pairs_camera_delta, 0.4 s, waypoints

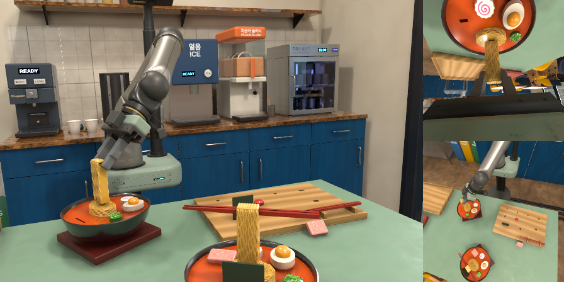R -241 48 756, -44 81 -38, 75 10 -66, 29. Base. Camera 1224, -3 -98 -19

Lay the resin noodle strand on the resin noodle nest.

position x=+0 y=+7 z=+1 rotation rx=+0.3 ry=+0.0 rz=+0.2 grip=-29
